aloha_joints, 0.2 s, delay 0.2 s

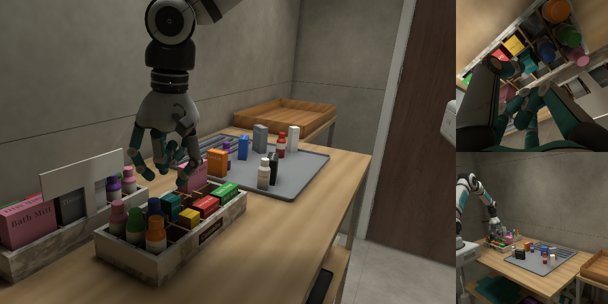R joints -24 45 81 -3 51 37, 650 252 130, 6 -2 -100, 98 -19 6, 42, tips 0 -30 147, -20 7 92, 17 23 146, -17 23 146, 14 5 119. Torso joints 721. Base. Camera 377 707 354, 32 -89 -32, -94 -35 5
[-0.417, 0.786, 1.416, -0.048, 0.890, 0.639, 0.27, 0.000, -0.030, 0.147, -0.020, 0.007, 0.092, 0.017, 0.023, 0.146, -0.017, 0.023, 0.146, 0.014, 0.005, 0.119, 0.721, 0.000, 0.000, 0.000]

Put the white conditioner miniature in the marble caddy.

[-0.416, 0.710, 1.396, -0.045, 0.988, 0.633, 0.27, 0.000, -0.030, 0.146, -0.021, 0.006, 0.094, 0.017, 0.023, 0.146, -0.017, 0.023, 0.146, 0.018, 0.006, 0.113, 0.721, 0.000, 0.000, 0.000]
